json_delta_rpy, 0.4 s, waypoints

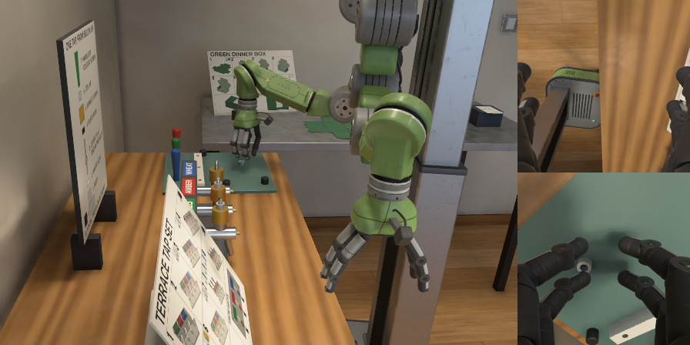R 386 -243 67, 0 1 -100, 41 91 1, 26, tips 19 -21 147, 18 21 147, -18 21 146, -18 -22 146. L 115 596 189, 0 0 -100, 99 13 0, 126, tips 18 74 147, 18 -74 147, -18 -74 147, -18 74 147. Base. Camera 278 1280 648, 4 -92 -39, -100 -6 4

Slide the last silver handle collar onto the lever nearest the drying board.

{"right": {"position": {"x": -0.9, "y": -27.3, "z": -11.4}, "rotation": {"roll": -0.7, "pitch": 0.0, "yaw": -3.5}, "thumb": {"thumb_x": 0.0, "thumb_y": 0.2, "thumb_z": 0.2}, "index": {"index_x": 0.0, "index_y": -0.3, "index_z": 0.2}, "middle": {"middle_x": 0.0, "middle_y": 0.1, "middle_z": 0.0}, "ring": {"ring_x": 0.0, "ring_y": 0.4, "ring_z": 0.0}}, "left": {"position": {"x": 0.1, "y": -0.1, "z": 0.0}}, "base": {"forward": 0.1, "left": 0.1, "turn_left": 0.0}}
